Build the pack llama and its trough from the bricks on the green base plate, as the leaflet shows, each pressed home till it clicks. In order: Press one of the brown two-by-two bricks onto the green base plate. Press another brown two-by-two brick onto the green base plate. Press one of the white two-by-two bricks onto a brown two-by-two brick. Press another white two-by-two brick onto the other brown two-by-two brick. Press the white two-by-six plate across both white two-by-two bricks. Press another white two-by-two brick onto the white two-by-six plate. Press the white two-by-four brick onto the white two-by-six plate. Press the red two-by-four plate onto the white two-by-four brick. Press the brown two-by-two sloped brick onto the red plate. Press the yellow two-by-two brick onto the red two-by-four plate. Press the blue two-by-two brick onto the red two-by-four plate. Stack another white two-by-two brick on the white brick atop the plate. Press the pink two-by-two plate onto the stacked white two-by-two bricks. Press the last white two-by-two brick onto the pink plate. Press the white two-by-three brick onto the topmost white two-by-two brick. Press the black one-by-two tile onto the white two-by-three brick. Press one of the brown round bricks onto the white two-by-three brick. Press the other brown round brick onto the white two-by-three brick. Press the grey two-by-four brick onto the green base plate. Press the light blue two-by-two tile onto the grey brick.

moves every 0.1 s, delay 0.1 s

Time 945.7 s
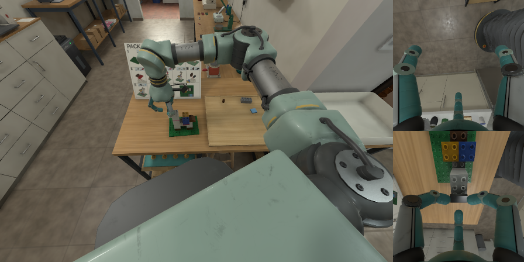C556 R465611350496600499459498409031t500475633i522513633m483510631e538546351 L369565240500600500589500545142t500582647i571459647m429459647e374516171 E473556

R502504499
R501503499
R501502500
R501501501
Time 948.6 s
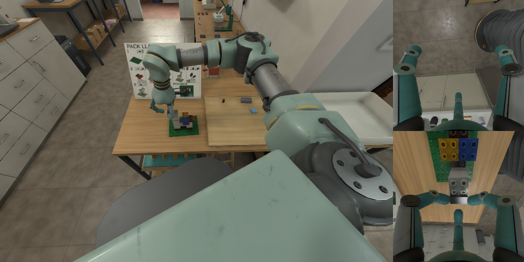C556 R465613350492600500458496409031t500473633i522515632m485509629e540549351 L369565240500600500589500545142t500582647i571459647m429459647e374516171 E473556

R511484500501500493500t500496500i504501500m491505502
Rm492505503
R504495500500500497500
Ri500499500m497502502
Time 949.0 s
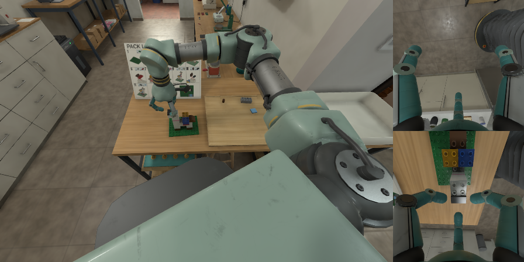C556 R468609351499600500458499409045t500468633i527516633m476514631e539545351 L369565240500600500589500545142t500582647i571459647m429459647e374516170 E473556

Rt500501500
hold
R502498499
hold
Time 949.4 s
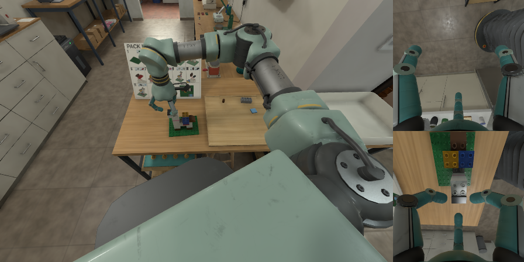C556 R468609351500600500458500409046t500469633i527516633m473515633e538544351 L369565240500600500589500545142t500582647i571459647m429459647e374516170 E473556

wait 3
R501500499t500504500i496497500m504497500
R501501499
Rt500503500i496497500m505497500
R502501499t500505500i495498500m505498500
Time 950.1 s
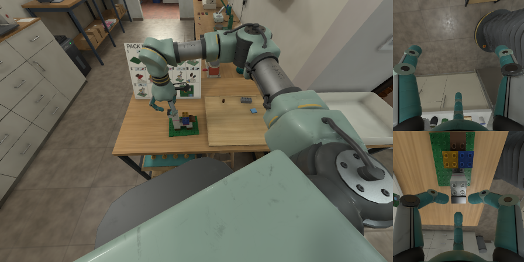C556 R468609351500600500458500409038t500472633i523513633m477513633e538544351 L369565240500600500589500545142t500582647i571459647m429459647e374516170 E473556

Rt500505500i495498500m505498500
Ri495498500m505498500
R502500499t500503500i496497500m505497500
Rt500503500i496497500m504497500
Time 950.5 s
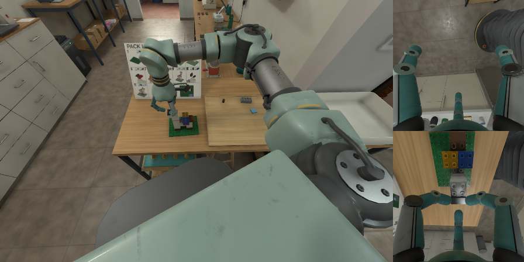C556 R468610351500600500458500409028t500477633i519511633m482511633e538544351 L369565240500600500589500545142t500582647i571459647m429459647e374516170 E473556

R501501499t500503500i496497500m504497500
Rt500504500i495498500m505497500
Rt500504500i495498500m505497500
R501500500t500504500i495498500m505497500
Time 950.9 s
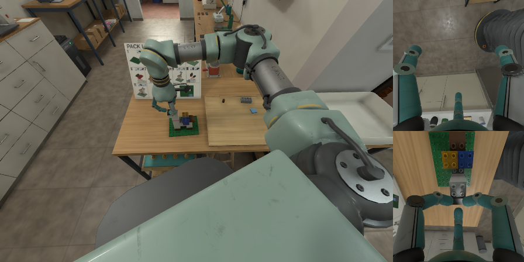C556 R468610350500600500458500409016t500482633i513508633m487507633e538545351 L369565240500600500589500545142t500582647i571459647m429459647e374516170 E473556

Rt500505500i496497500m505497500
R502500500t500505500i496497500m505497500
Rt500505500i495497500m505497500
R502501499t500505500i495497500m505497500
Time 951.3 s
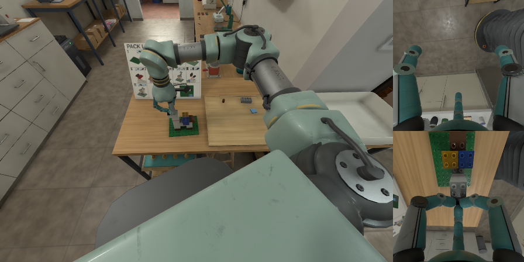C556 R468611351500600500458500409006t500487633i509505633m492504633e538545351 L369565240500600500589500545142t500582647i571459647m429459647e374516170 E473556

R501504499t500505500i495497500
R501507499t500505500i496498499m503499499
R501509500t500506499
R502509500t500502498i496498497m505498497
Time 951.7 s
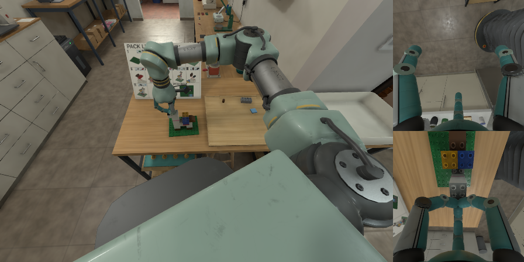C556 R468612351500600500458500409000t500491634i507503634m494503634e538546351 L369565240500600500589500545142t500582647i571459647m429459647e374516171 E473556

R502509500t500504497i493496495m507497495
Rt500507495i489494492m511494492
R502505500t500509494i486493490m514493490
R502501500
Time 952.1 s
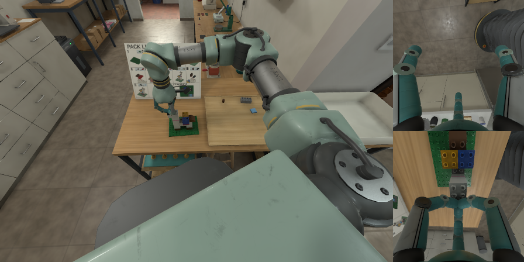C556 R468612351500600500458500409000t500491632i506503633m494503633e538546351 L369565241500600500589500545142t500582647i571459647m429459647e374516171 E473556

R502496500
R502491500
R502491500
R502491499
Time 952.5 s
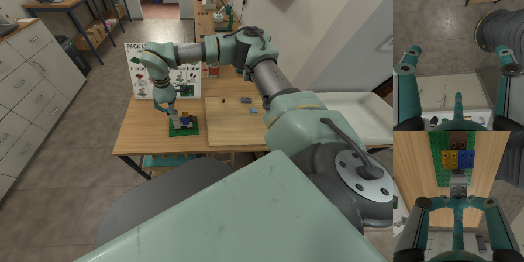C556 R468611351500600500458500409000t500492633i505502633m495502633e538545350 L369565241500600500589500545142t500582647i571459647m429459647e374515170 E473556

Rt500508494
hold
hold
hold
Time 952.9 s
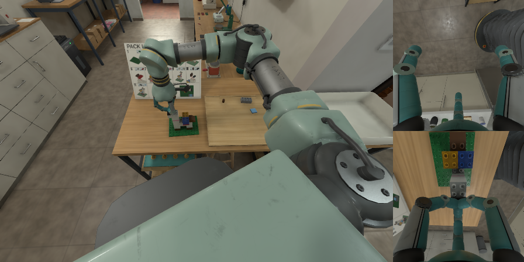C556 R468610351500600500458500409000t500492633i505502633m495502633e538545351 L369565240500600500589500545142t500582647i571459647m429459647e374516171 E473556

R501491500
R501483499t500504497i492496495m508496494
R501482499t500501499i497498498m504498498
hold
Rm504498497
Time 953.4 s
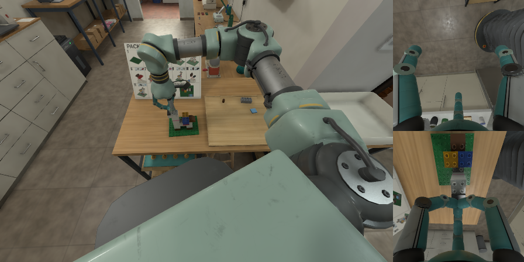C556 R468606351500600500458500409000t500491633i506502633m494502634e538542350 L369565240500600500589500545142t500582647i571459647m429459647e374516170 E473556

Rt500502498
Ri497499497m503498496
Rm503498497
Ri498499498m503499497
Rt500494505i505503506m496503505
Rt500474515i527515517m473515516
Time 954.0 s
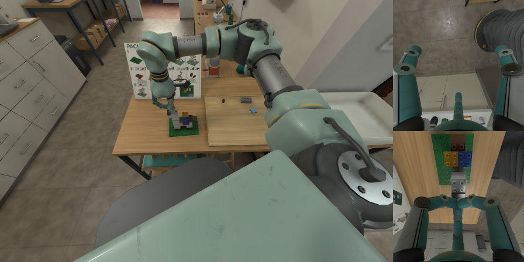C556 R468605351500600500458500409000t500491633i507502633m494502633e538542350 L369565240500600500589500545142t500582647i571459647m429459647e374516170 E473556

Rt500453518i550529517m450529517
Rt500442510i554531510m446531510
Rt500455501i540524499m461523500
Rt500471496i524515495m476515495
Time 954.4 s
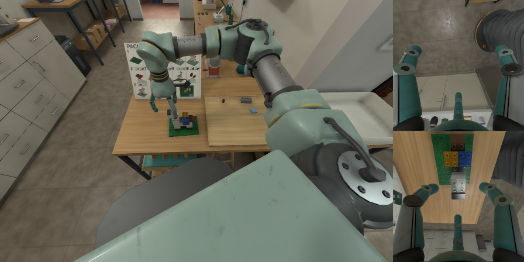C556 R468605351500600500458500409109t500439651i555530652m445530652e538542350 L369565240500600500589500545142t500582647i571459647m429459647e374516170 E473556

Rt500486497m488508496
hold
hold
R502493499t500505500i496498500m503499500
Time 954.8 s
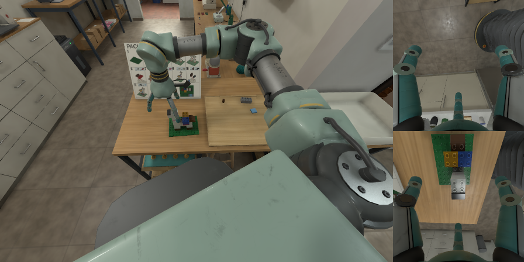C556 R468605351500600500458500409142t500418647i571541647m429540647e538542350 L369565240500600500589500545142t500582647i571459647m429459647e374516170 E473556

R504488501t500513500i489494500m510495500
R514486508500501500500
R527489517t500509499i492496499m509495499
R544501529500503500500t500506499i492496499m508495499
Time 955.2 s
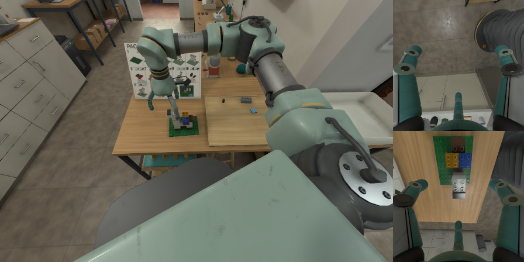C556 R471602352500600500458500409123t500431647i560535647m439535647e541540350 L369565240500600500589500545142t500582647i571459647m429459647e374516171 E473556

R559513539500504500500t500505499i491495499m509495499
R568523546500505500500t500505500i490494500m510494500
R573527549500505500500t500506500i490494500m511494500
R574529550500505500500t500507500i489494500m511494500
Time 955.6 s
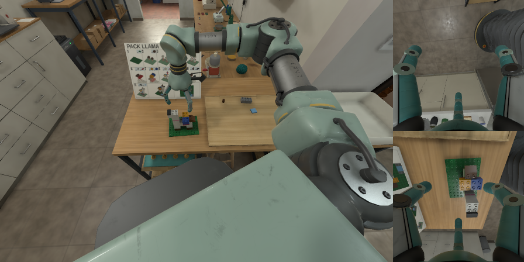C556 R488607365500600499454499411102t500437647i550529647m451529646e557542350 L369565240500600500589500545142t500582647i571459647m429459647e374516170 E473556

R574530550501505500500t500508500i490494500m511494500
R574530549501505500500t500508500i490494500m511494500
R575529550501505500500t500508500i490494500m510494500
R575530550500504500500t500508500i490494500m510494500
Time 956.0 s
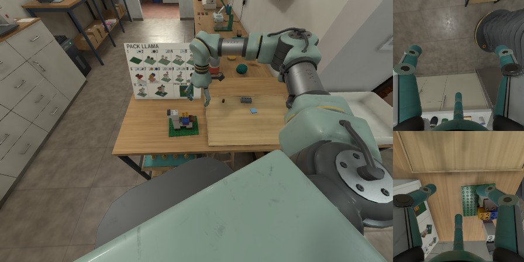C556 R510617380500600499449499414077t500447646i538522647m463522647e572547347 L369565240500600500589500545142t500582647i571459647m429459647e374516170 E473556

R575529550500504500500t500508500i490494500m510494500
R573530548500505500500t500512500i490494500m510494500
R569530545t500512500i489494500m510494500
R556528536501503500500t500512500i495498500m504498500
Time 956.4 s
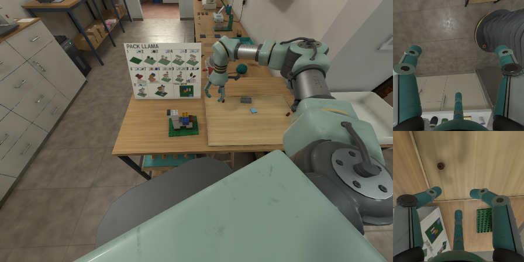C556 R531626395499600499445499416051t500460647i526515647m474515647e578552345 L369565240500600500589500545142t500582647i571459647m429459647e373516170 E473556

R540525525t500512500i495497500m504497500
R523517514t500512500i497498500m503498500
R511509506t500501500i496498499m503498499
Rt500504498i491495497m510495497
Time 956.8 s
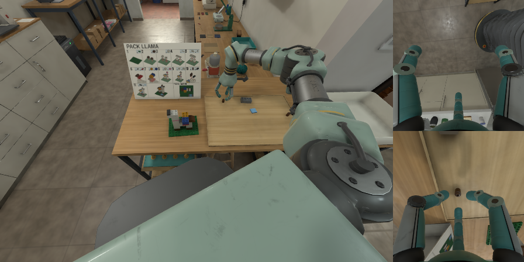C556 R541633401499600499444499417035t500472647i521512647m478512646e579556344 L369565240500600500589500545142t500582647i571459647m429459647e373516170 E473556

Rt500501500i499499500m501500500
Rt500508498i494497498m506497498
Rt500511497i491495496m509495496
Rt500500501i503501501m498501501
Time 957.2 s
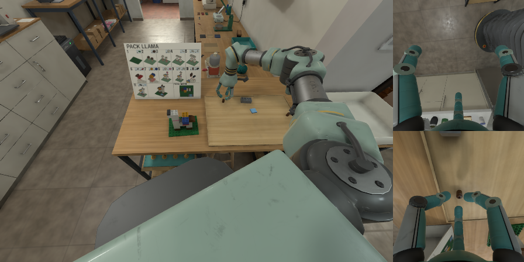C556 R541633402500600500444499417022t500478645i515509644m485509644e579556344 L369565240500600500589500545142t500582647i571459647m429459647e373516170 E473556

Rt500498502i506503502m494503502
hold
hold
hold
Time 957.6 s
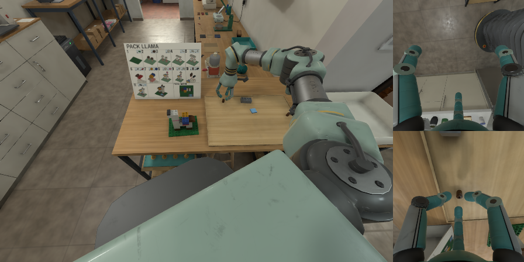C556 R541633402500600500444499417031t500476647i520511646m480512646e579556344 L369565240500600500589500545142t500582647i571459647m429459647e373516170 E473556

hold
hold
hold
hold
R500499499
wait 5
R500503497e495499502
R500509497
R499514497
R500516498
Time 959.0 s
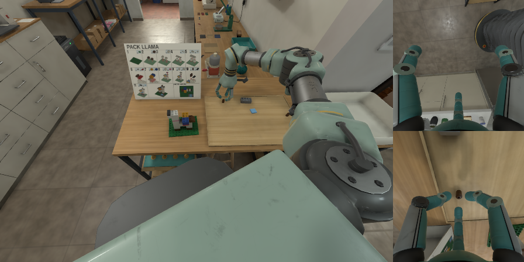C556 R541636401500600500444499417032t500476647i520512646m479512646e578558344 L369567240500600500589500545142t500582647i571459647m429459647e373517170 E473556

R500515498
R501510499
hold
hold
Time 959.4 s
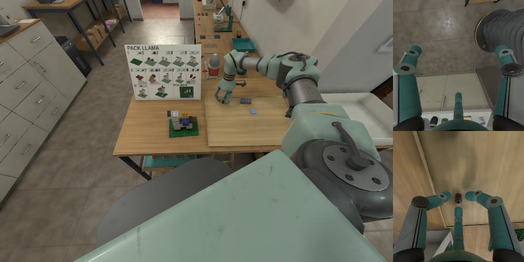C556 R541641401500600499444499417032t500476647i520512646m479512646e577561344 L369567240500600500589500545142t500582647i571459647m429459647e373517170 E473556

R500500499
hold
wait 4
Rt500505500i496498501m503498501
hold
